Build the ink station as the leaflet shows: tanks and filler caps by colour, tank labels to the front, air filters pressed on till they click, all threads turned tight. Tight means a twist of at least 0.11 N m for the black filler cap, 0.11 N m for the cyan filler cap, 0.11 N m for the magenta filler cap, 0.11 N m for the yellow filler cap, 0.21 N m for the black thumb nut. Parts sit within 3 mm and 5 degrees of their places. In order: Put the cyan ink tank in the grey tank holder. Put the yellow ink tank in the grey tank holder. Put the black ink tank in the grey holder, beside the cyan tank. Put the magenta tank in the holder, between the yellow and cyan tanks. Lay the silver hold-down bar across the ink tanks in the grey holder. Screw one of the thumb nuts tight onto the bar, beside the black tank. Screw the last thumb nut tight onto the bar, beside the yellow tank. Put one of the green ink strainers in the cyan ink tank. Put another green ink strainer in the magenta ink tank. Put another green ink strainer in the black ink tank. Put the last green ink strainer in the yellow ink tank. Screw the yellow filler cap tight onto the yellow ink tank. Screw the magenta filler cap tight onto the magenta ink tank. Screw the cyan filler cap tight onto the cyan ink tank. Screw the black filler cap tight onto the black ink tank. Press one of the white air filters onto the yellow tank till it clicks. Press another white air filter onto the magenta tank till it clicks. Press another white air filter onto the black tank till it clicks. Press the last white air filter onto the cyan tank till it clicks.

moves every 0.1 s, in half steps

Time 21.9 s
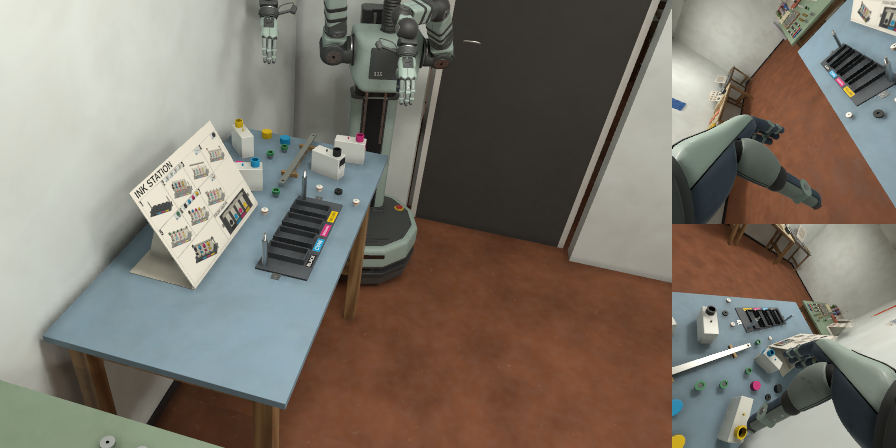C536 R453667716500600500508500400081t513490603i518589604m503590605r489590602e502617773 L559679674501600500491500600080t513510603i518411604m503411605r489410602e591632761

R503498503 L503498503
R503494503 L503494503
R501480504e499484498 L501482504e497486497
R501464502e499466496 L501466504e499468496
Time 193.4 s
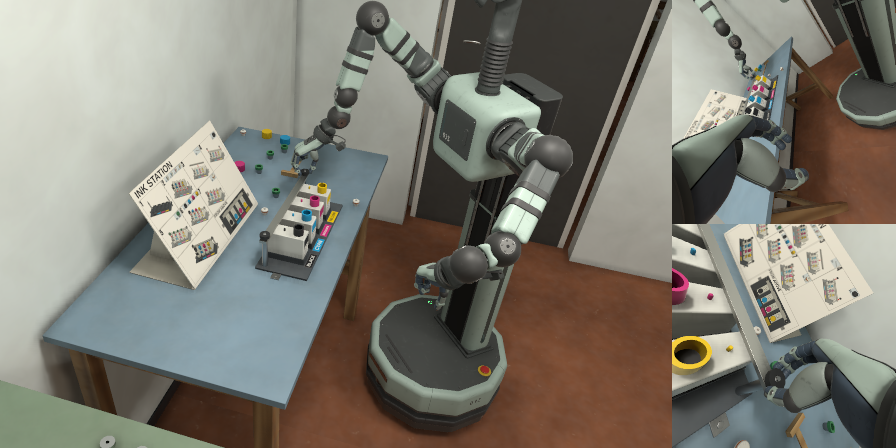C536 R486728636499600499400499493019t513523604i520555605m505554605r491536547e530614657 L566710480501600500543500410038t513486605i520435605m505435605r492466556e615632505

R502500499502588499500t503512497i499491498m500494498
R502500499500594500500t503509498i498492498m500495498
R503500501501602502500t503509498i498493498
R503500501501608502500t503508498m500496498
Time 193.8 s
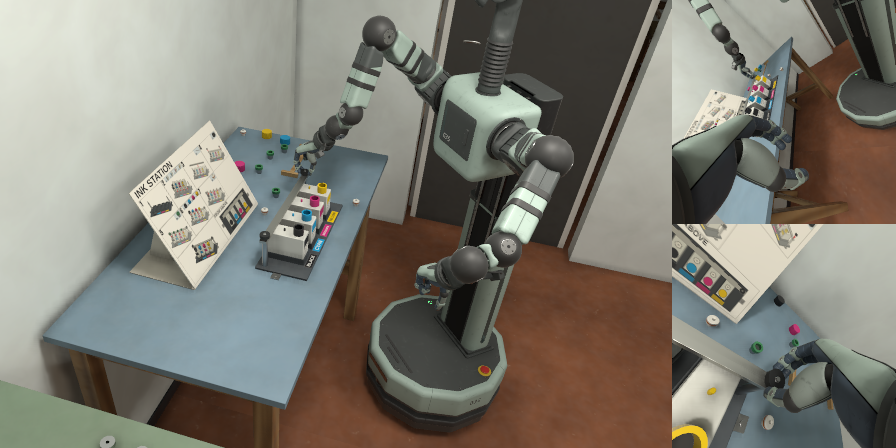C536 R487728636499600499421499561020t513522604i520555606m505554605r491536547e534618637 L566710480501600500543500410038t513486605i520435605m505435605r492466556e615632505

R500500500500608500500t503507498i499494498
R500500500500610500500m500497499
R502500499500610500500t504510498m499496499
R503498501500610500500t505514496i499493498m499494498
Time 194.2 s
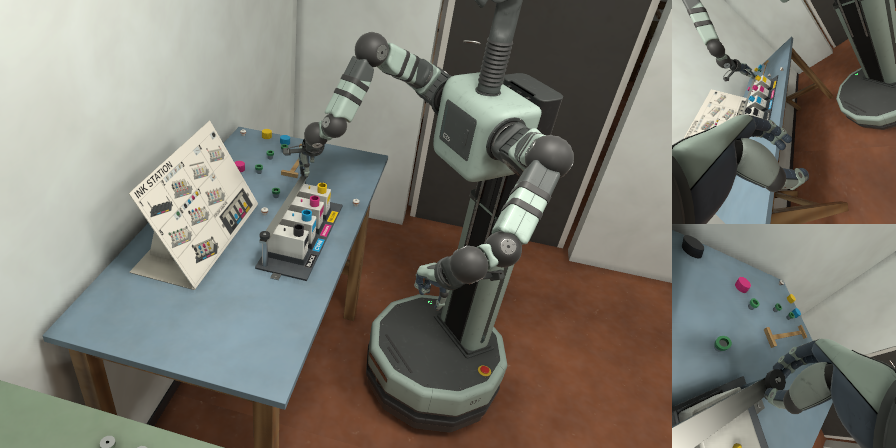C536 R487728636499600499492500600020t510522604i520554605m505555605r491536547e530628631 L566710480501600500543500410038t513486605i520435605m505435605r492466556e615632505

R501498502500610500500t507517496i499491498m499492497
R501500502500604500500t508516496
R503500501499582498500t510514497i498493498
R503500501499556498500t512520493i497491496m500489495
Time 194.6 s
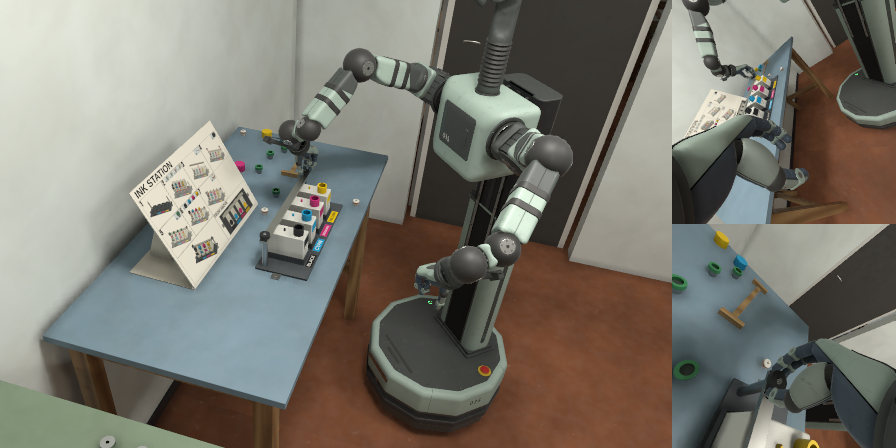C536 R486728636499600500556501583019t510523604i520552605m505556606r491536547e523639632 L565710480501600500543500410038t513486605i520435605m505435605r492466556e615632505

R506500500500530500500t510530487i497486494m499482492
Rt510531486m499481491
R508498497t510531486
R508498497497504499500
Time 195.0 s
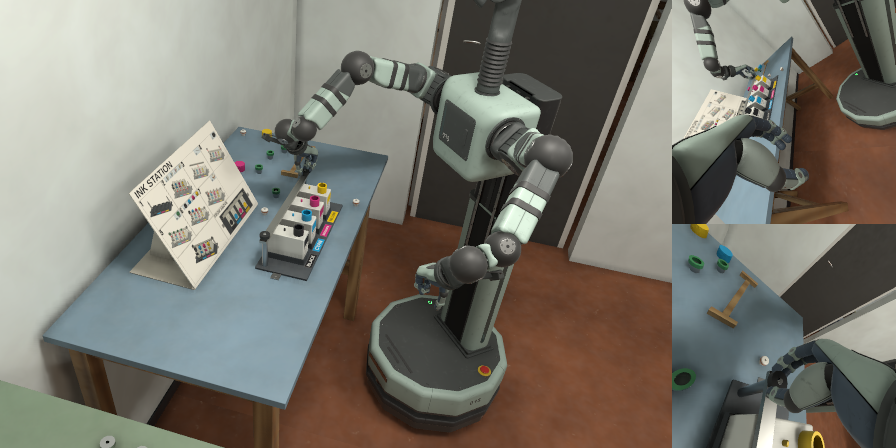C536 R486728636498600501563501578018t510524604i521551604m505556605r491536547e522641633 L565710480501600500543500410038t513486605i520435605m505435605r492466556e615632505

R506498500497512499500m499480491
R506498500499522498500t511531486
R508500497499532498500
R508500497500540500500
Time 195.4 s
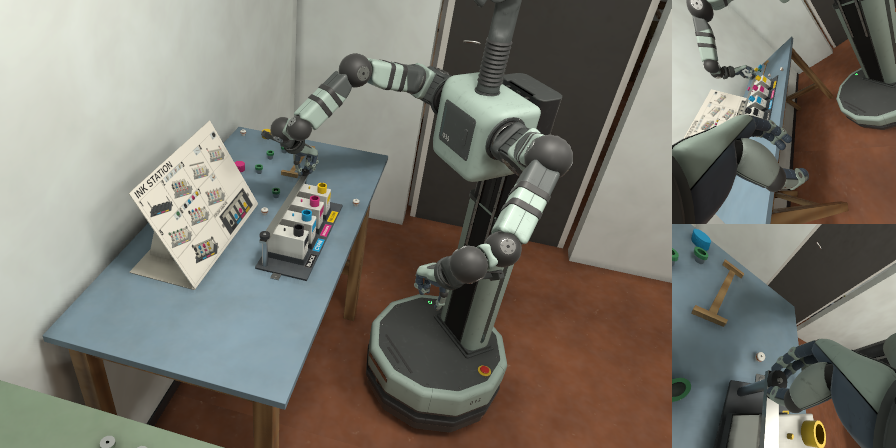C536 R486728636499600500576501565017t510524604i522551605m503556605r491536547e521643634 L566710480501600500543500410038t513486605i520435605m505435605r492466556e615632505

R506498500500544500500
R506498500497542499500
R506500500497534499500e489510517
R508498497500524500500t515530485i496486494
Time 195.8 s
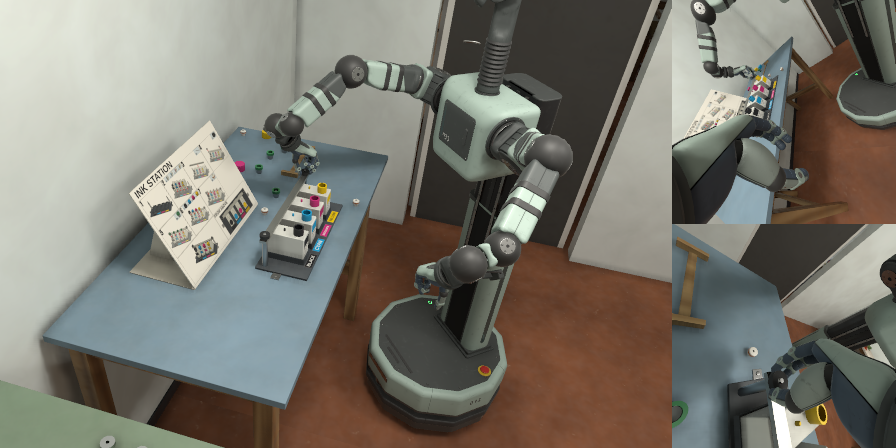C536 R486728636499600500590501544016t507524603i521550604m503556605r491536547e518646637 L565710480501600500543500410038t513486605i520435605m505435605r492466556e615632505

R508498497500512500500
hold
Rt517531485m501481490
hold
Rt512521493i497491497m501487495
R508500497t503505499i499498499m500497499
Rt500499500i500501500m500500501
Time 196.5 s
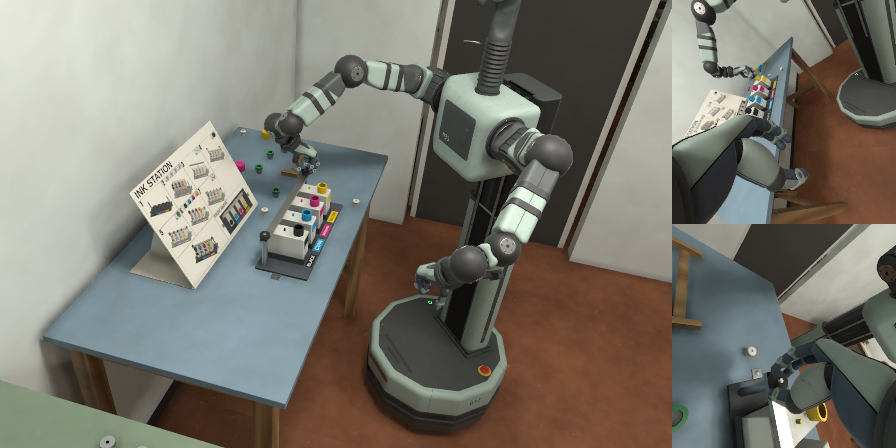C536 R486728636498600501592501540017t507524603i522550604m504557606r491536547e518646638 L565710481501600500543500410038t513486605i520435605m505435605r492466556e615632505

Rm499500500
Rt501500500i500501500m500501500
Rt501500500i500502500
Rt502497500i500504500m500504500
R506500498t504492500i499511500m500507499r500499503
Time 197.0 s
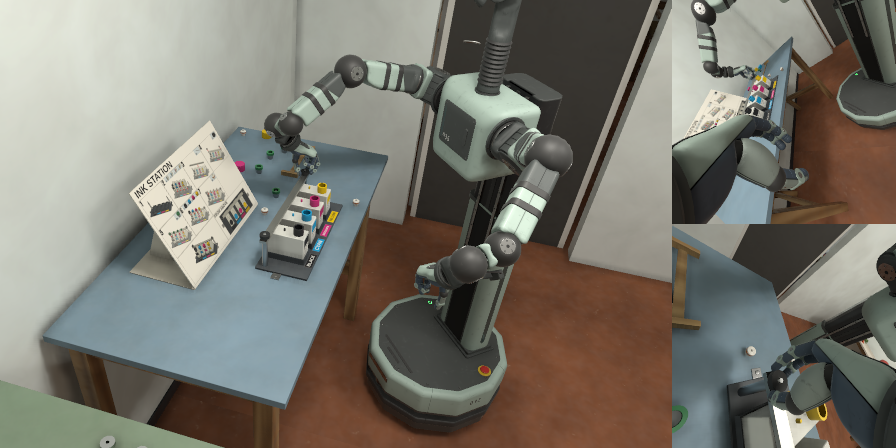C536 R486728636498600501592501539022t506521603i523553604m503559606r491536547e518646638 L565710480501600500543500410038t513486605i520435605m505435605r492466556e615632505

Rt506490500i499515500m501508499r500499504
Rt505494501i497512501m502504500r500499504
Rt503498501i498505501m502501500r500499505
Ri498499501r500499504
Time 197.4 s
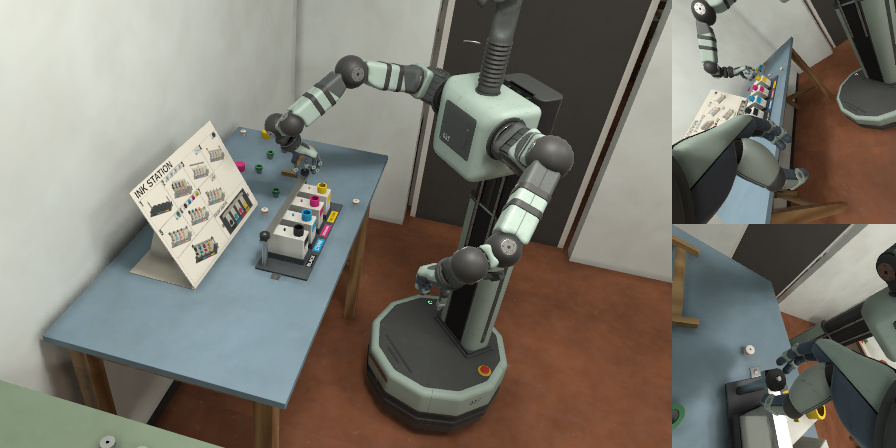C536 R487728636499600500592501539041t512513604i521567605m505565605r492535552e518646638 L566710480501600500543500410038t513486605i520435605m505435605r492466556e615632505

Rr500499504
R502500506
hold
hold
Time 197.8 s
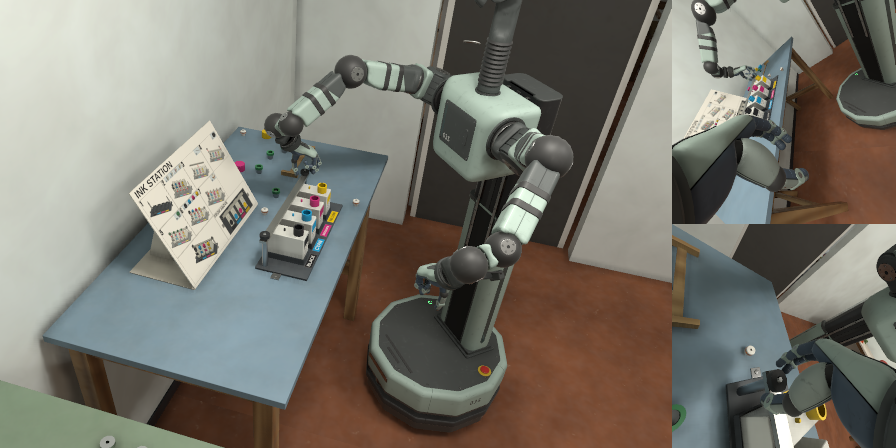C536 R486728636499600500592501539039t512514604i520565606m505565605r492534555e518647638 L566710480501600500543500410038t513486605i520435605m505435605r492466556e615632505

R501492504500498500500
R499480504500494500500t501499500i500502500m500501500
R489466506498482501500t501498500m500502500
R479458508500470500500
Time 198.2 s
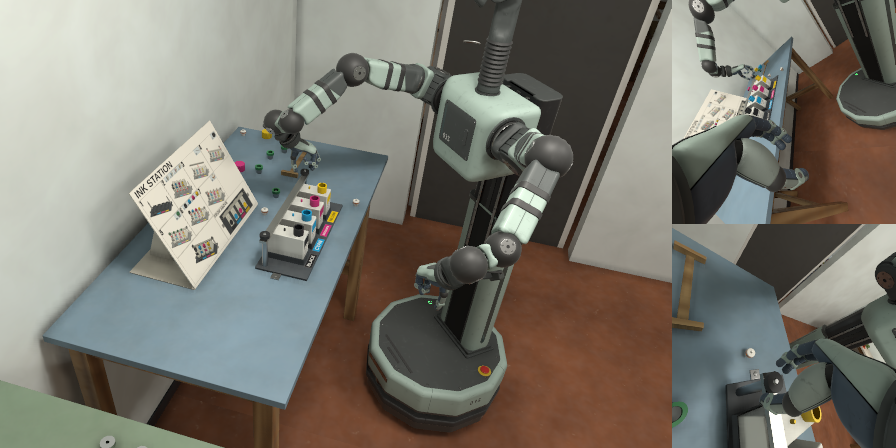C536 R486725636499600500590501543039t512513604i520565606m505565605r492534555e519644636 L566710480501600500543500410038t513486605i520435605m505435605r492466556e615632505

R469464507500454500500t500499500m500501500
R458478509500440500500
R454496513500434500500
R454512513500432500500
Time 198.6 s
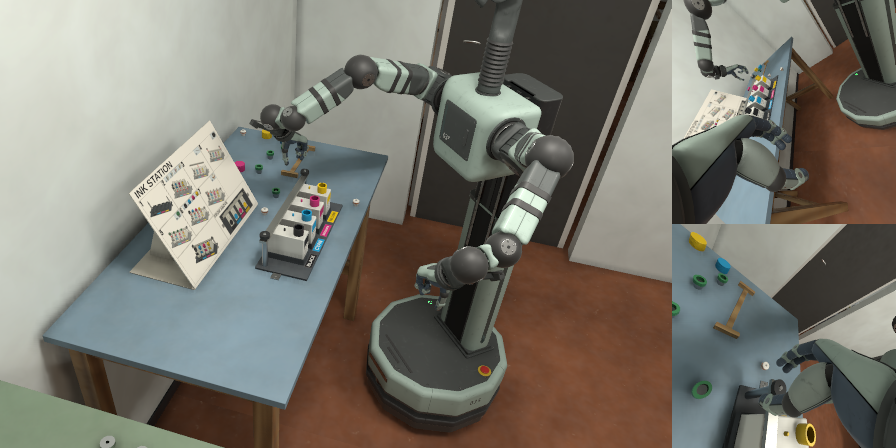C536 R476719638499600500563501578042t513512604i520566606m505567605r492534555e524643628 L566711480501600500543500410038t513486605i520435605m505435605r492466556e615632505

R454534513500432500500
R455554512499436503500
R463566509499448503500
R473566508499460503500
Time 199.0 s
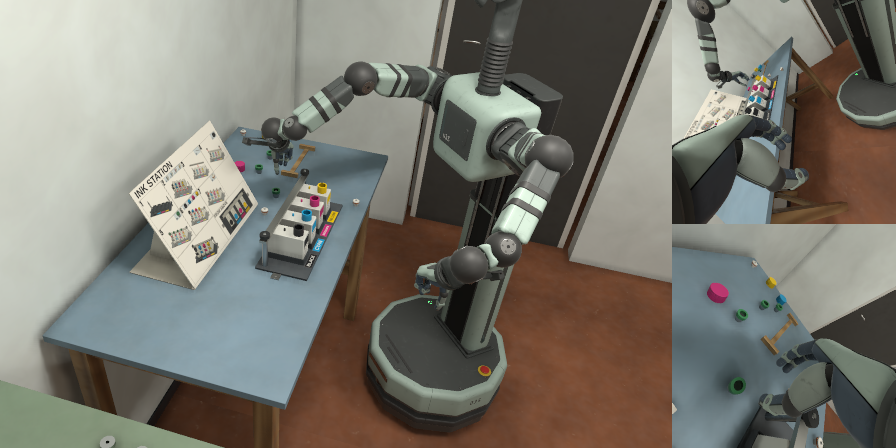C536 R466729640499600500520500598042t513512604i520566606m505567605r492534555e524647626 L566710480501600500543500410038t513486605i520435605m505435605r492466556e615631505

R485550505501476502500
R495532504500490500500
R501514502
hold
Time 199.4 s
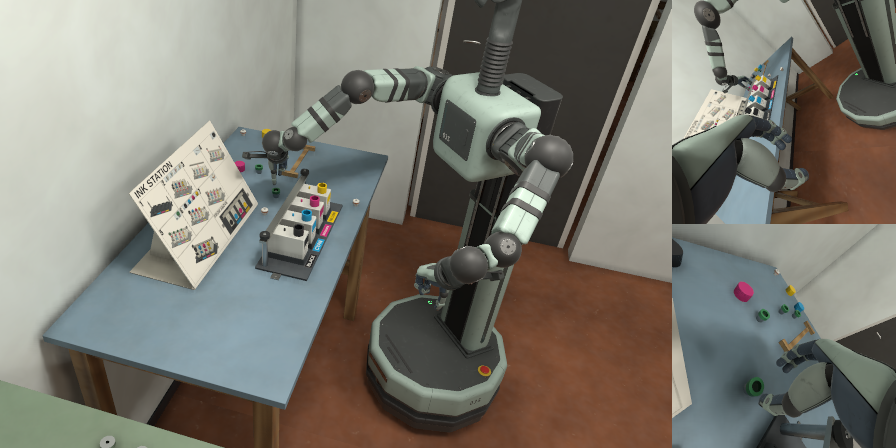C536 R464737640499600500509500600042t513512604i520566606m505567605r492534555e523652626 L566710480501600500543500410038t513486605i520435605m505435605r492466556e615631505

hold
hold
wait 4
R501506502
R501518502
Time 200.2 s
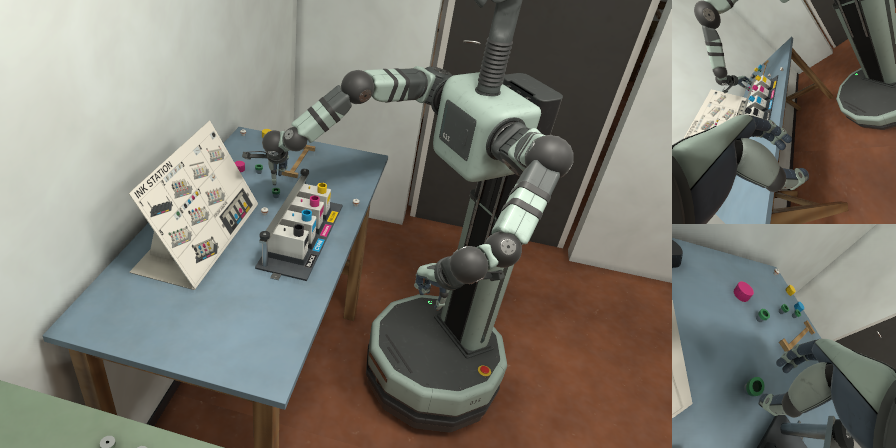C536 R464737640499600500509500600042t513512604i520566606m505567605r492534555e523653626 L566710480501600500543500410038t513486605i520435605m505435605r492466556e615632505

R503534503
R501542504t500502500i500498500m500498500
R501540502t500506500i500494500m500495500
R501530502t500509500i500491500m500492500
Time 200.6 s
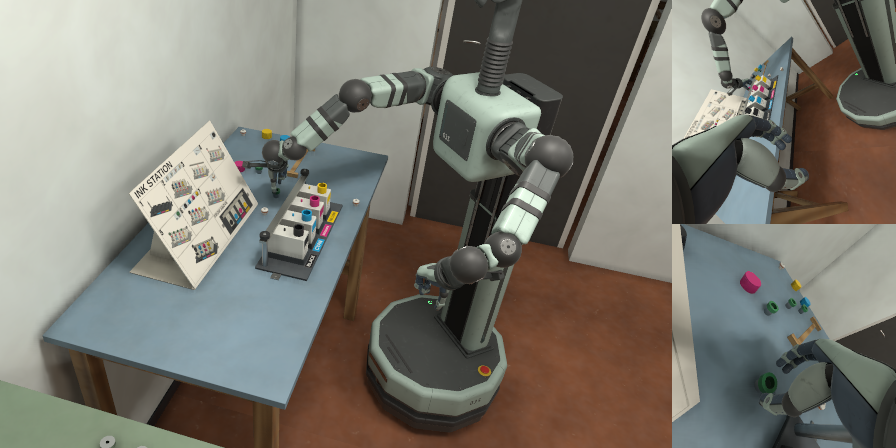C536 R464746640499600500509500600038t513514604i520564606m505565605r492534555e522660626 L566710480501600500543500410038t513486605i520435605m505435605r492466556e615632505

R503518503t500510500i500494500m500493500
R503510503t500504500i500494500m500495500
Rt500503500m500495500
Rt500503499i500496499m500498499
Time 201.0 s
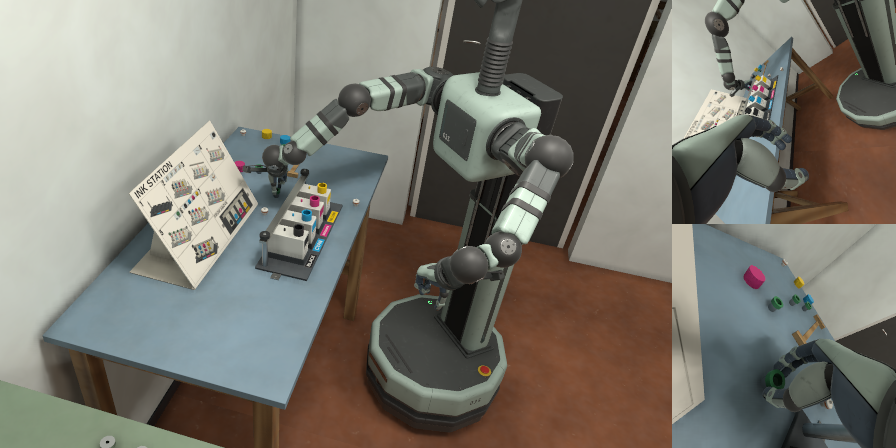C536 R464749640499600500509500600024t513521605i520557606m505558605r492534555e521662626 L566710480501600500543500410038t513486605i520435605m505435605r492466556e615631505

Rt501512497i499494498m500495498r500500498
Rt501515496i499493498m500495498
Rr500500497
Rt501515496i499492498m500493498
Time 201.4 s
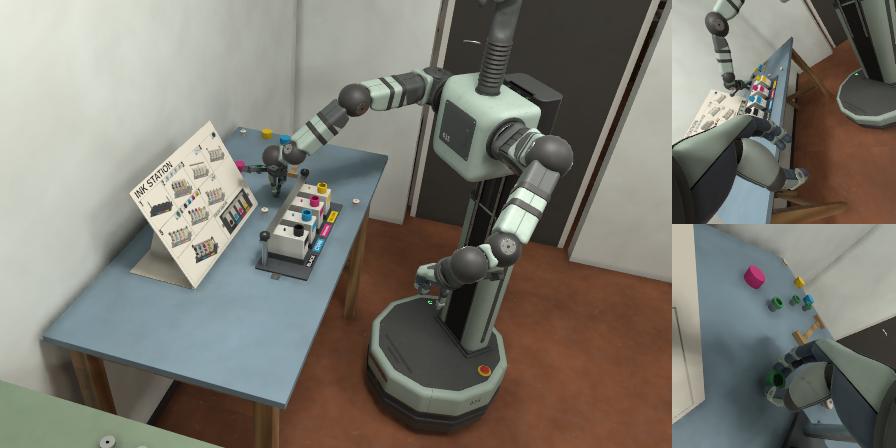C536 R464749640499600500509500600021t513523604i520556605m505557605r492534553e521662626 L566710480501600500543500410038t513486605i520435605m505435605r492466556e615632505

Rt501514496r500500498
Rt501513496r500500498
R501500504t501512496i499493498m500494498r500500498
Rt501511497r500500498
Rr500500498e495520504
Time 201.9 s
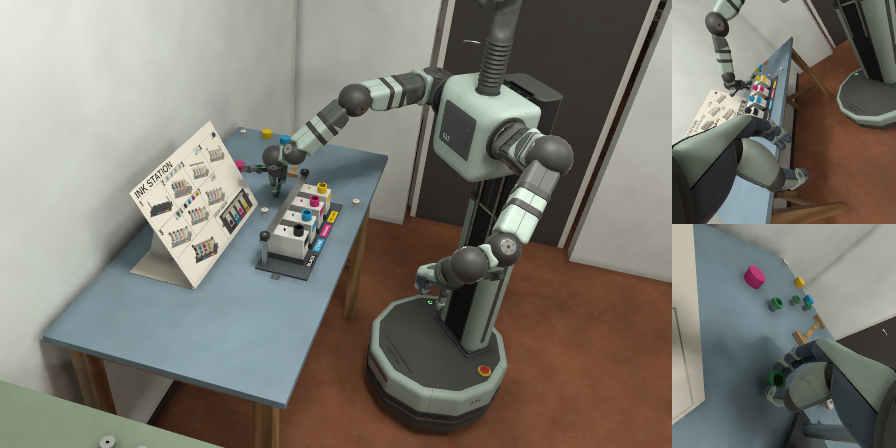C536 R463749640499600500509500600021t513523604i520555605m505557605r492534550e521662626 L566710480501600500543500410038t513486605i520435605m505435605r492466556e615631505

Rr500501498e495530508
Rt501512497r500501498e495530508
R503500501t501513496e498532507
R503498501r500501499e501540504
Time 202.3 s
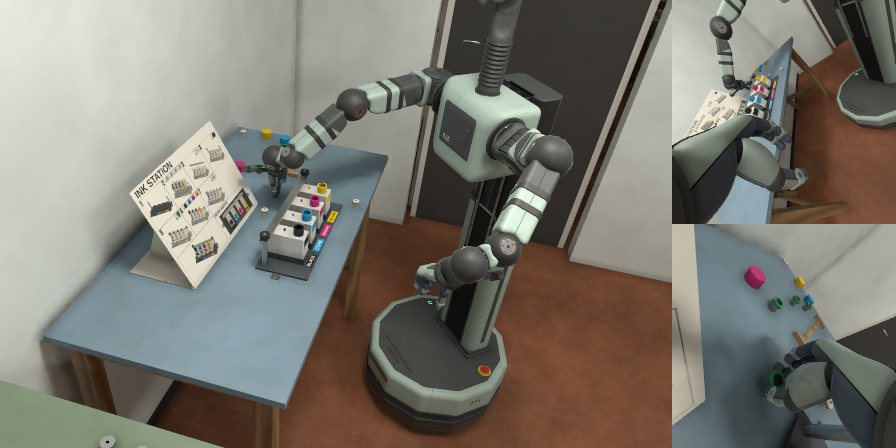C536 R463749640499600500509500600021t513523604i520555605m506557605r492535548e520667628 L566710480501600500543500410038t513486605i520435605m505435605r492466556e615632505

R503492503r500501499e501520504
R503482503e501492497
R505462502e500468500 Le497506497
R506442500499496503500t502514496i499492498m499493498e500452500 Le497506499
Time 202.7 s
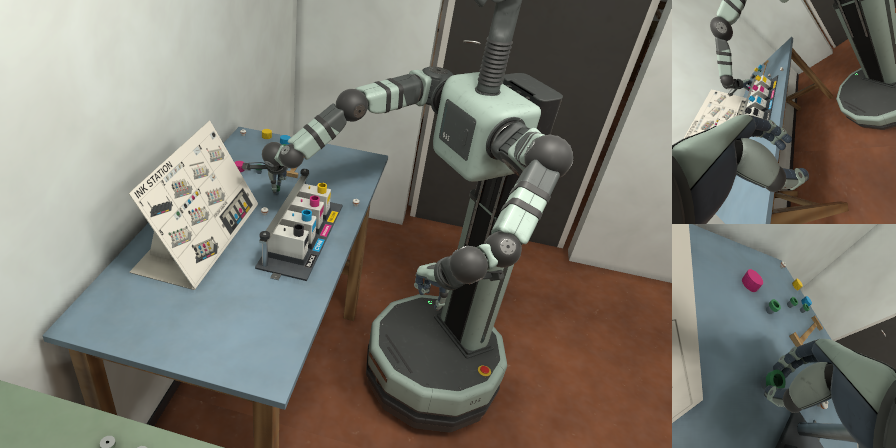C536 R464746640499600500509500600020t513523604i520555605m506557605r492536547e520665629 L566710480501600500543500410038t513486605i520435605m505435605r492466556e615631505

R510424486498488501500t502515496r500501500e504430501
R519414470500480500500
R527418456500472500500
R530428449500466500500t501513496
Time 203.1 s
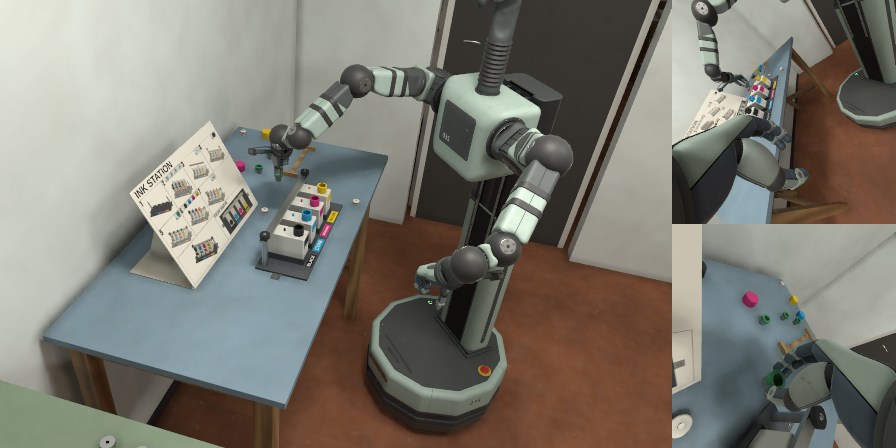C536 R467728633498600499494501600020t513523604i520555605m505556605r492537547e523647628 L566710480501600500543500410038t513486605i520435605m505435605r492466556e615631505

R530440447502462499500
R529450445502462499500t501512497i499493498m500494498
R529458445500464500500t501511497
R527464445497464499500i499494498
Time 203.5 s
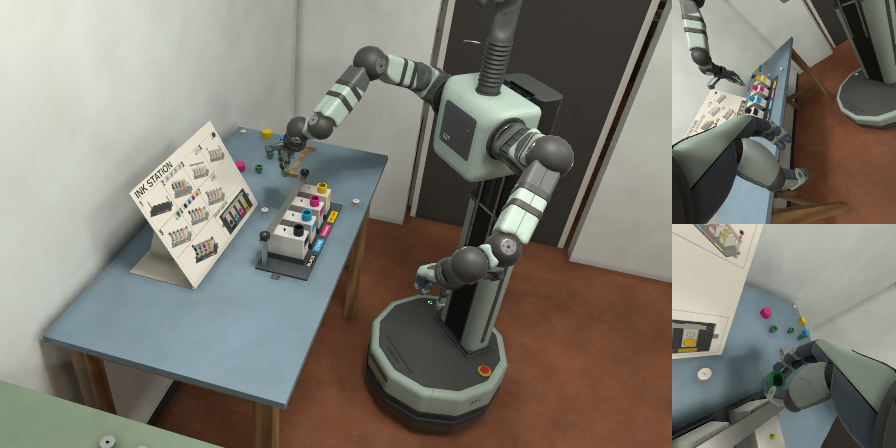C536 R473716620498600500466500594020t513523604i520555605m505556605r492537547e530634625 L566710480501600500543500410038t513486605i520435605m505435605r492466556e615632505

R529474445499464498500m501495498
R529482445500464500500
R528488443498462501500
R527494445498464501500t501513497i499493499m500494498
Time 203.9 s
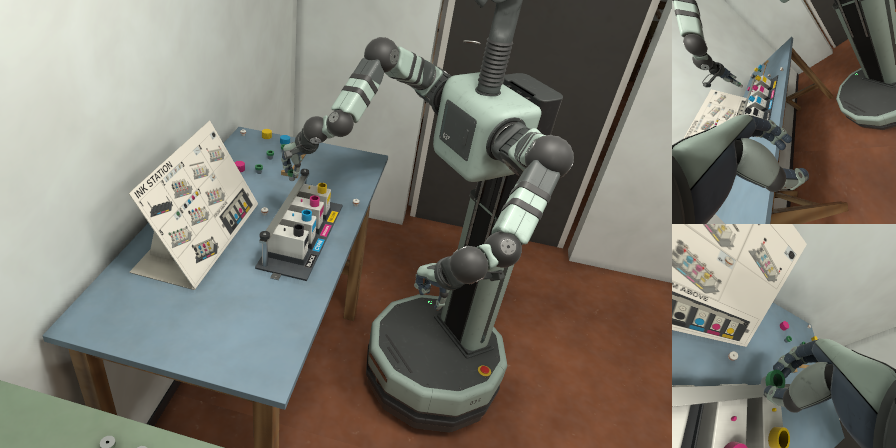C536 R478712608499600499444500583020t513523604i520555605m505556605r492537547e537627623 L566710480501600500543500410038t513486605i520435605m505435605r492466556e615631505

R527498445500464500500
R527500445500464500500t501514496i499493498
R529500445500464500500t501512497e507502491
R529502445500462500500t501510497i499495498m500495498e500506494
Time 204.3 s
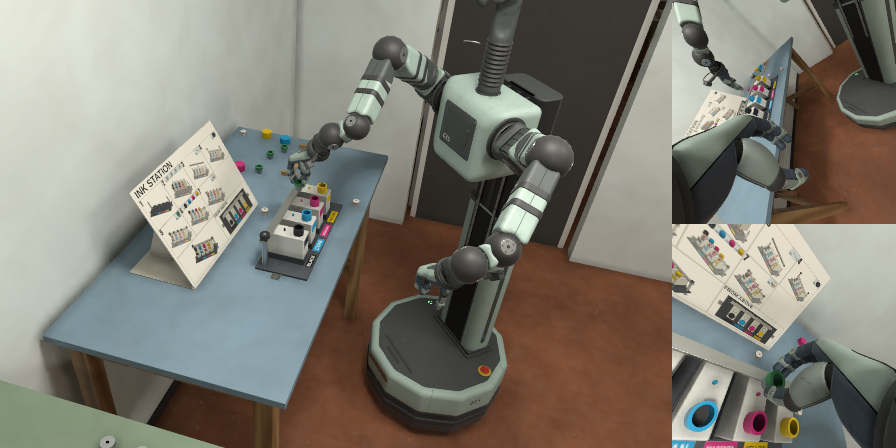C536 R485712593499600499421499561020t513523604i520555605m506556605r492537547e541625620 L566710480501600500543500410038t513486605i520435605m505435605r492466556e615631505

R527510445498464501500t501509498e497512492
R526520448498464501500i499495499e492522490
R521522458500472500500t501512497i499494499e488526491
R515518471500482500500t501513496m499495498e490524491
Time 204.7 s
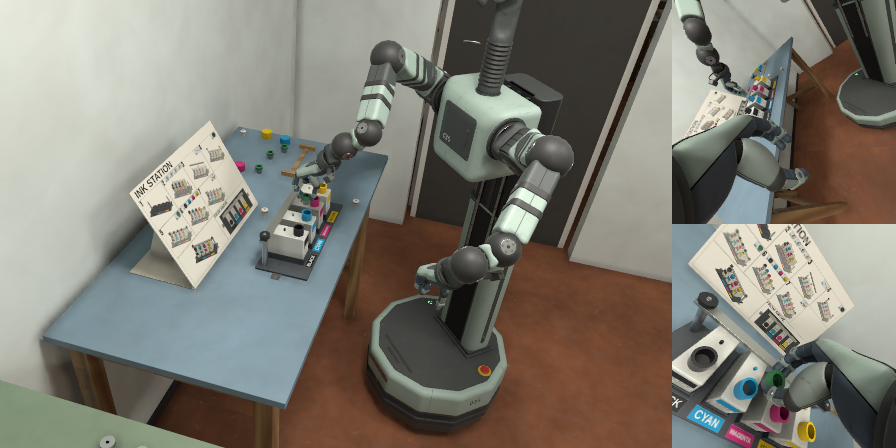C536 R490715582499600499408499539021t513522604i520555605m506556605r492537547e540629619 L566710480501600500543500410038t513486605i520435605m505435605r492466556e615631505

R510512486498490501500e497514492
R504504499498496501500t501511497
hold
hold
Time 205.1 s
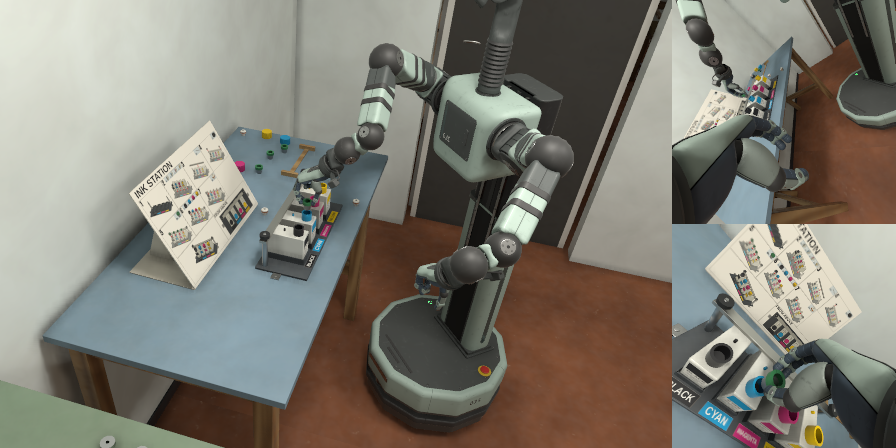C536 R491717579499600499406499535020t513523604i520555606m505557605r492537547e539630619 L566710480501600500543500410038t513486605i520435605m505435605r492466556e615631505

R499502504
R499508504
R501516504502500499500
R501520504
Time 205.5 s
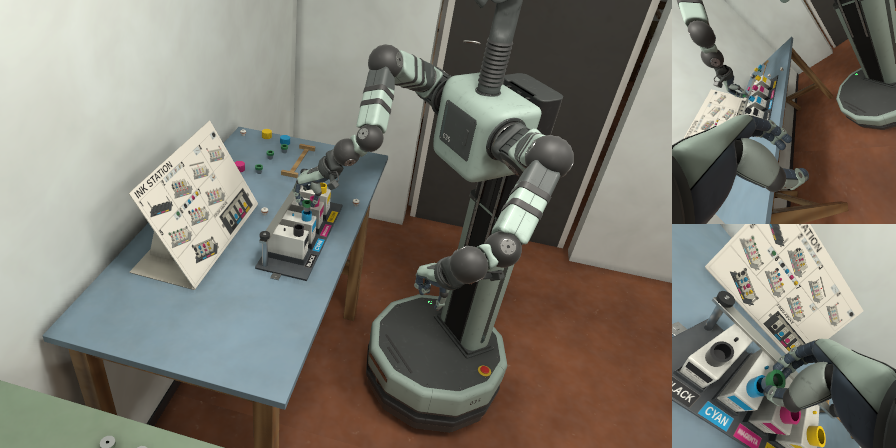C536 R491719580499600500406499535020t513523604i520555606m505556605r492537547e539631618 L566710480501600500543500410038t513486605i520435605m505435605r492466556e615632505

R501520504
R501520504e488522496
R501516502e487522498
R499510503e489518500
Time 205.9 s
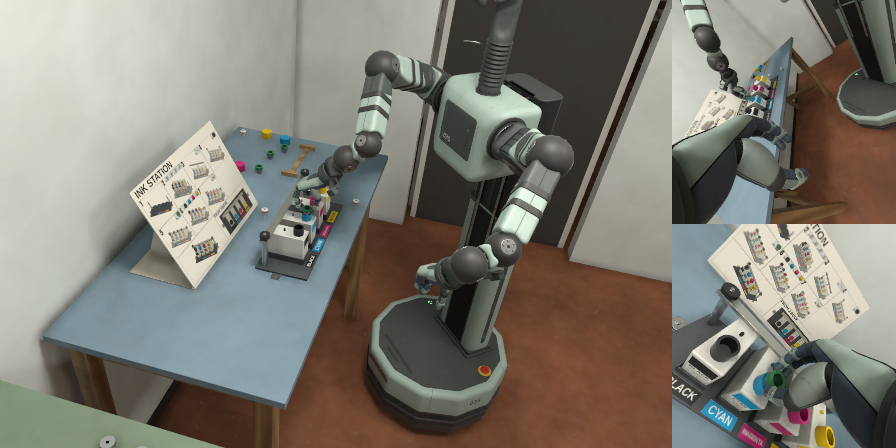C536 R491724579499600500406499535020t513523604i520555606m505556605r492537547e537635617 L566710480501600500543500410038t513486605i520435605m505435605r492466556e615631505

R501506504
hold
R503500503
R501500504
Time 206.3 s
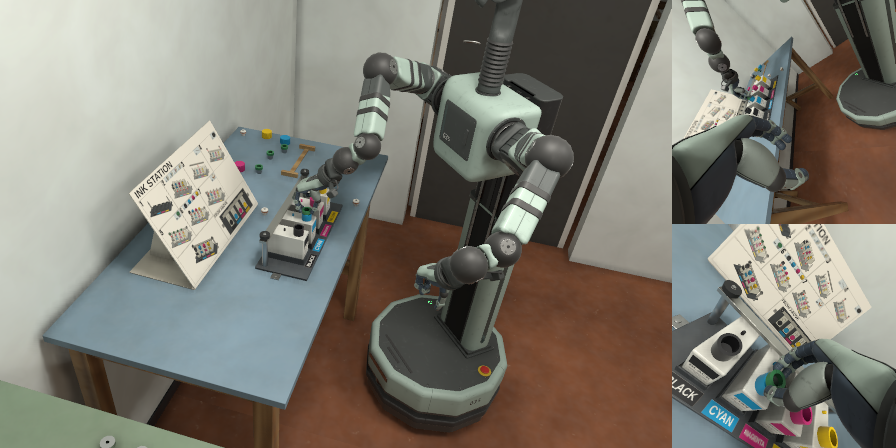C536 R491725580499600500406499535020t513523604i520555606m505556605r492537547e536636617 L566710480501600500543500410038t513486605i520435605m505435605r492466556e615631505

hold
hold
Rt500508498i499495498m500496499
R501500502t500503500i500498500m500499500
Rt500499500i500501500m500501500
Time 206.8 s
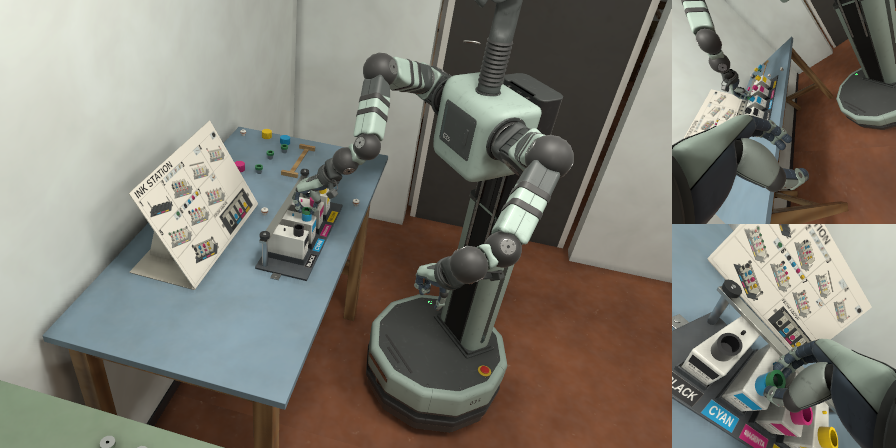C536 R490725580499600500406499535021t513522604i520555605m505557605r492537547e536636617 L566710480501600500543500410038t513486605i520435605m505435605r492466556e615631505

hold
Ri500501500m500501500
R501500504t500499500i500501500m500501500
Rt500497500i500503500m500503500
R502494506t500494500i500507500m500506500r500499502
R500486506t500495500r500498505
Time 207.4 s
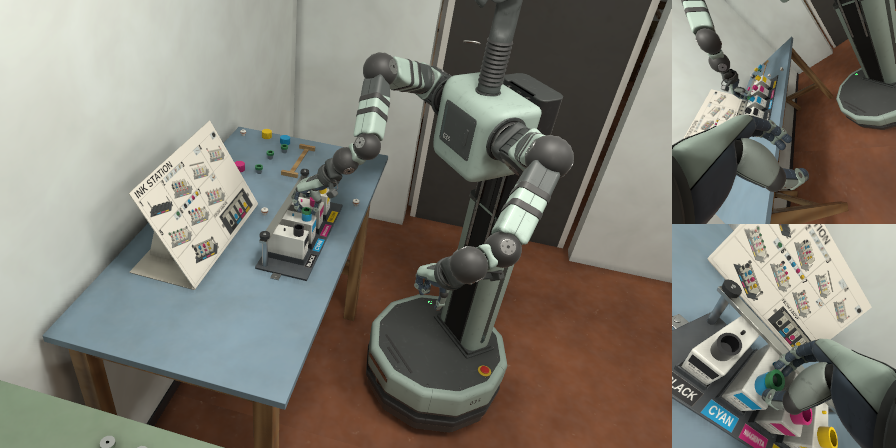C536 R491724580499600500406499535031t513518604i520561606m505562605r492536548e536636618 L566710480501600500543500410038t513486605i520435605m505435605r492466556e615631505

R496470518t500498500i500502499m500502500r500498505
R490452538t500497500i500503499m500503500r500498505
R484446561t500496500i500504500m501503500r500499504
R477454583
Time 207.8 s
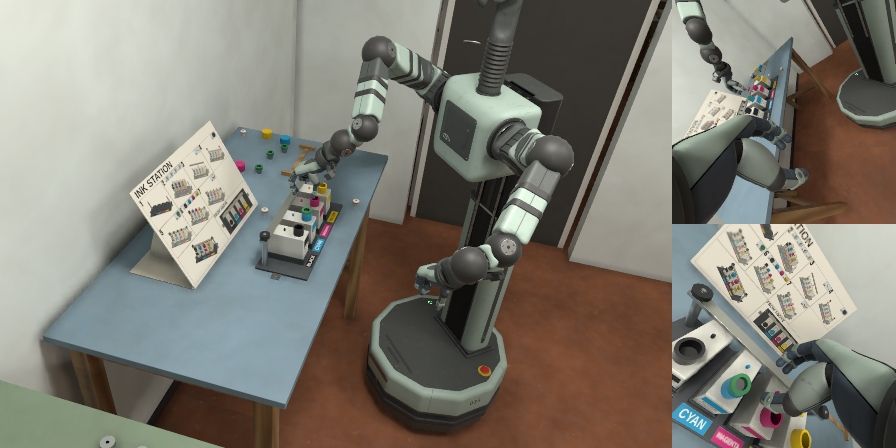C536 R488715589499600500406499535039t513514604i520565605m505566605r492534554e534628625 L566710480501600500543500410038t513486605i520435605m505435605r492466556e615631505

R473470595
R469486603
R470496605
R469498603
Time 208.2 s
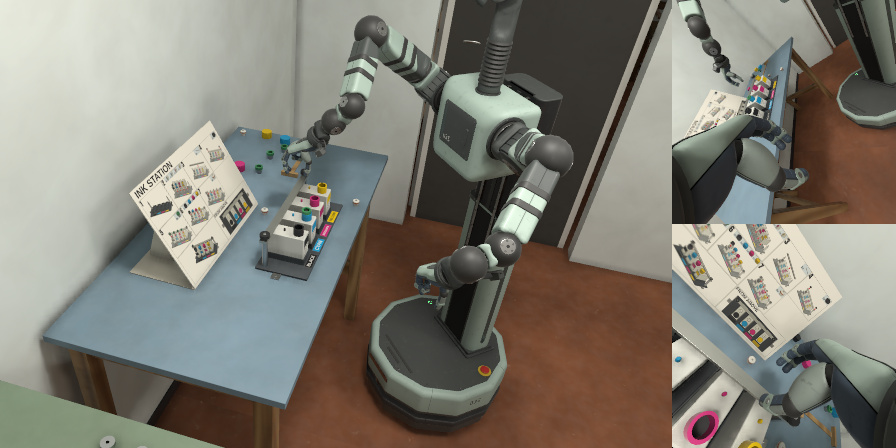C536 R481712612499600500406499535042t513512604i520567606m506566605r492534555e529620643 L566710480501600500543500410038t513486605i520435605m505435605r492466556e615631505

R468498605
R470500605e481498588
R470500605
R468498605
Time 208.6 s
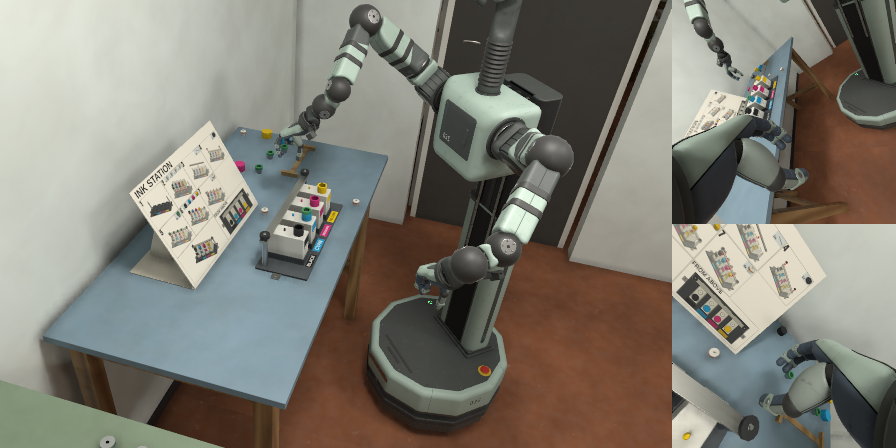C536 R474712635499600500406499535042t513512604i520567606m506566605r492534555e526619663 L566710480501600500543500410038t513486605i520435605m505435605r492466556e615632505

R470498605
R470498605
R470500605
R470500605
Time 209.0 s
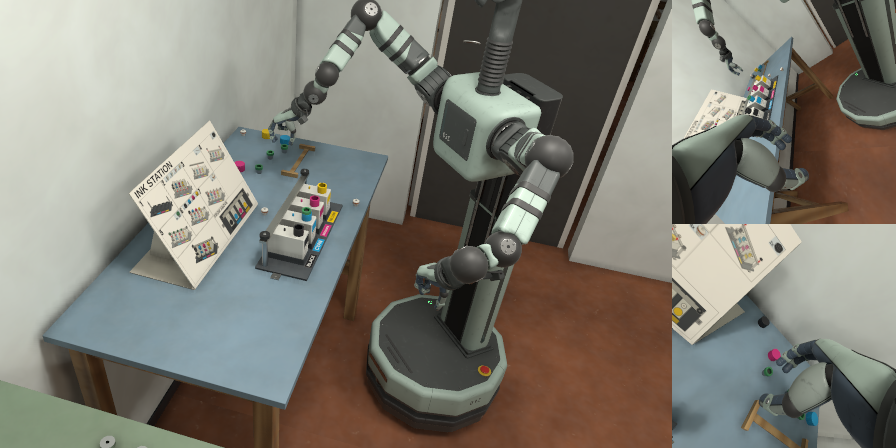C536 R467713658500600500406500535042t513512604i520567606m506566605r492534555e527619682 L566710480501600500543500410038t513486605i520435605m505435605r492466556e615632505

R468502605
R468510605
R471522600e507536566
R473536595
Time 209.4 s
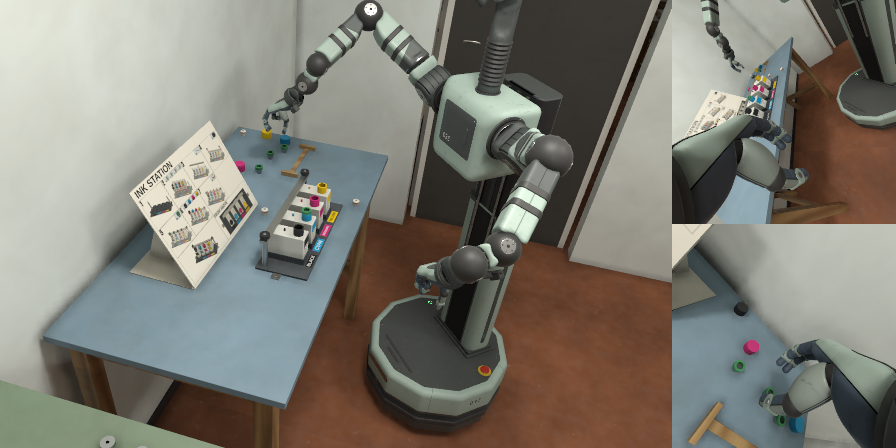C536 R460716680500600500406500535042t513512604i520567606m506566605r492534555e530625698 L566710481501600500543500410038t513486605i520435605m505435605r492466556e615632505

R475552590
R477564583
R479568571
R483568559
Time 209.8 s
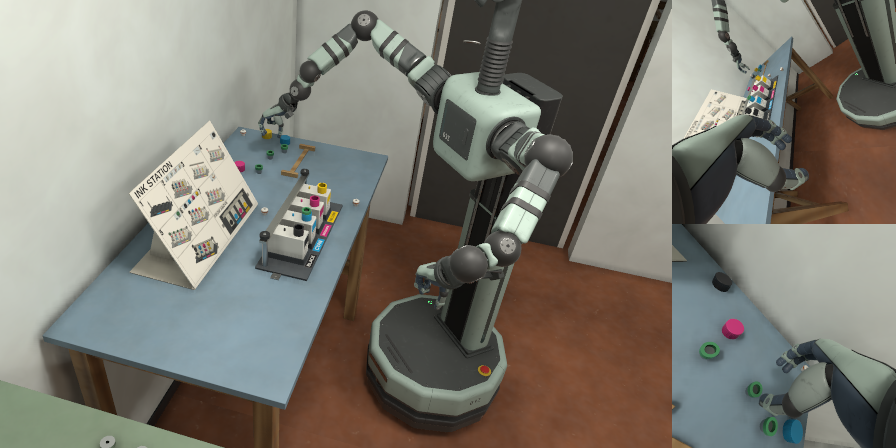C536 R455731697500600501406500535042t513512604i520567606m506566605r492534555e529635706 L566710481501600500543500410038t513486605i520435605m505435605r492466556e615632505

R489556540
R497536520
R500518506
hold
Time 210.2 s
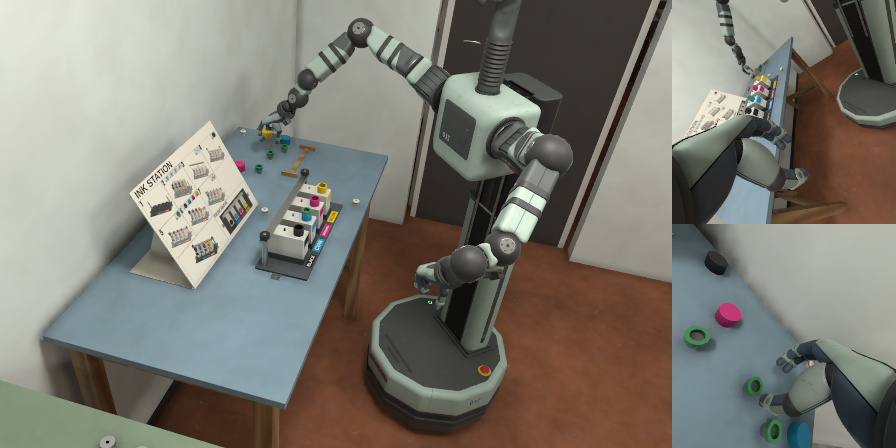C536 R454738702500600501406500535042t513512604i520567606m506566605r492534555e526641707 L565710481501600500543500410038t513486605i520435605m505435605r492466556e615632505

hold
hold
R503498501
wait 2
R504498499
hold
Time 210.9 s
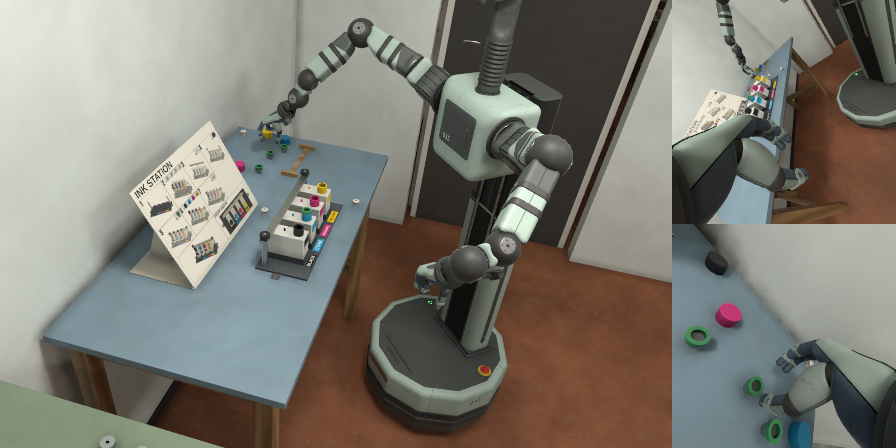C536 R454738701500600501406499535042t513512604i520567606m506566605r492534555e526641707 L566710481501600500543500410038t513486605i520435605m505435605r492466556e615632505

hold
hold
R502508499
R502518499
R503532501
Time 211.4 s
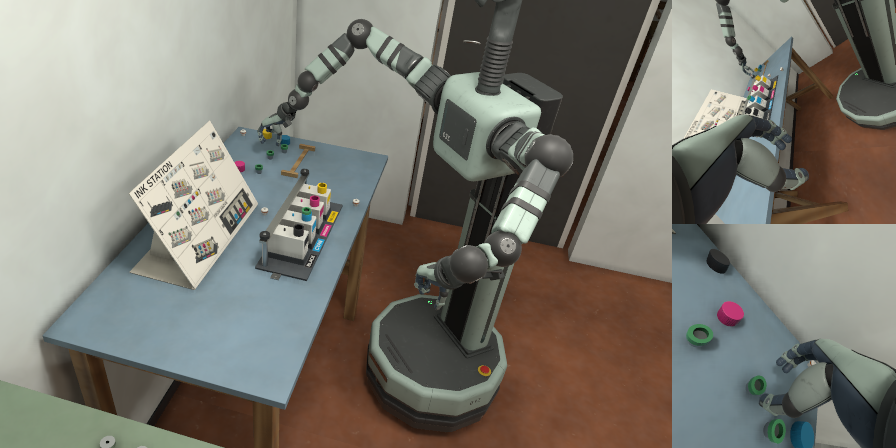C536 R454740701500600501406500535042t513512604i520567606m506566605r492534555e526642707 L566710481501600500543500410038t513486605i520435605m505435605r492466556e615632505

R503540501498500501500t500502500i500498500m500499500
R501538502t500506500i500494500m500495500
R502530499t500509500i500491500m500492500
R502518499t500507500i500494499m500490500
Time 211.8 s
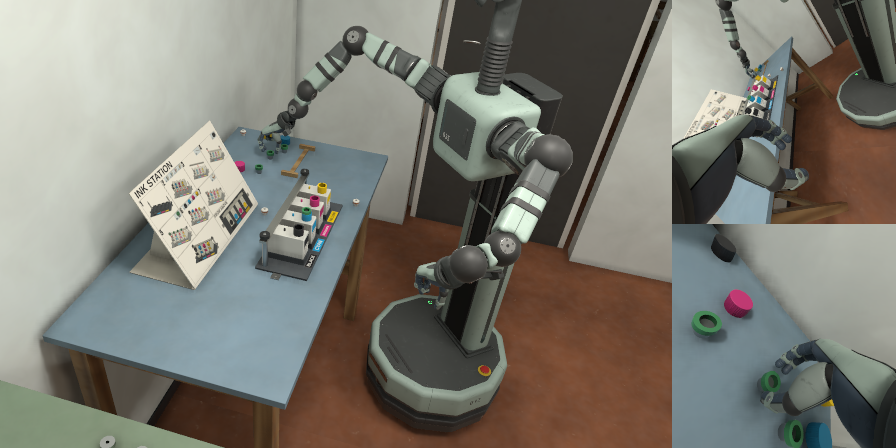C536 R454749701500600500406500535033t513517604i520562606m506562605r492534555e523647705 L565710481501600500543500410038t513486605i520435605m505435605r492466556e615632505

R503510501i500494500m500495500
Rt500503500i500496500m500496500
Rt500503500
Rt500503499i499499499
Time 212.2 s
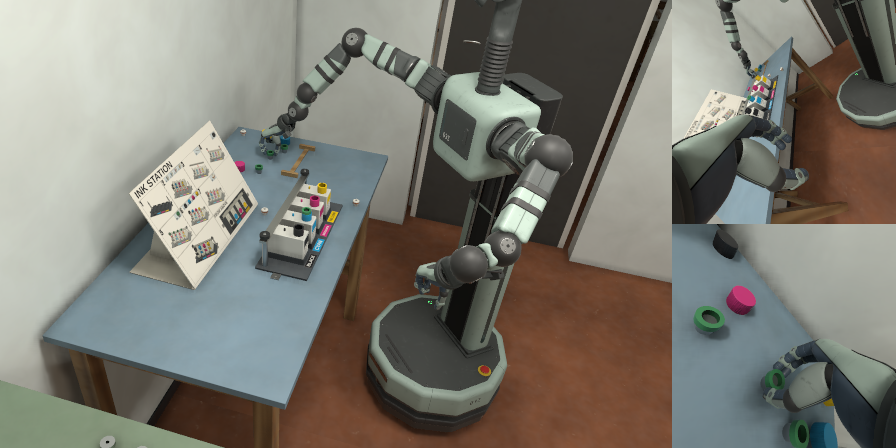C536 R454750701500600500406499535024t513521604i520557606m506557605r492534555e522648705 L566710481501600500543500410038t513486605i520435605m505435605r492466556e615632505

Rt501512497i499495498m499494498r500500498
Rt502520494i499491497m499490496
Rt502520494r500500497
Rt502520493i499489497m500489496
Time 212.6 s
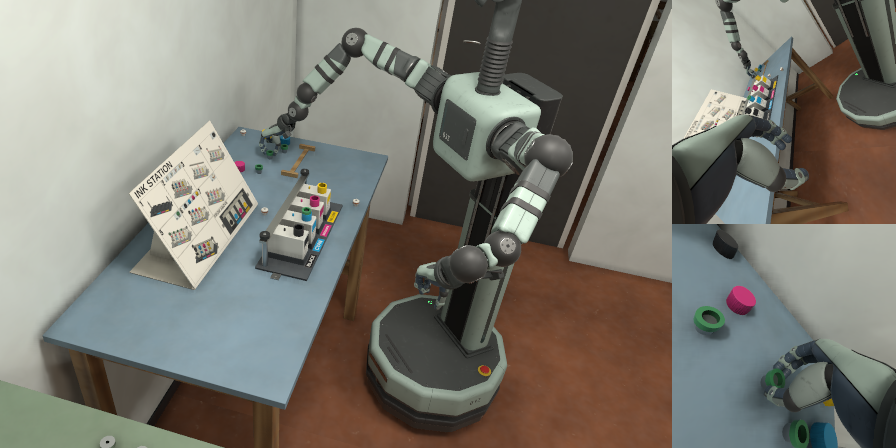C536 R454750701500600500406499535020t513523604i520556605m505555605r492534553e522648705 L566710481501600500543500410038t513486605i520435605m505435605r492466556e615632505

Ri498489497r500500498
Rt501518494i498490497r500500498
R502488499t501516495i498491498m499490497r500500498
R502476499t500514496i499492498m499492497r500500498
